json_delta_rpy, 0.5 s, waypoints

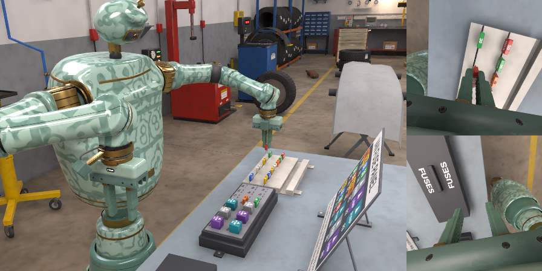R 355 -383 222, -1 0 -100, -100 -7 1, 40. L 414 456 94, 0 1 -100, 100 1 0, 7. Base. Camera 819 -911 618, -43 84 -32, 90 45 -3

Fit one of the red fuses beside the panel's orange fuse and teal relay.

{"right": {"position": {"x": 0.6, "y": 0.5, "z": -0.5}}, "left": {"position": {"x": 6.6, "y": -110.9, "z": 28.7}, "rotation": {"roll": 0.3, "pitch": 0.6, "yaw": 0.3}, "grip": 0.00}, "base": {"forward": 0.3, "left": 0.0, "turn_left": 0.0}}
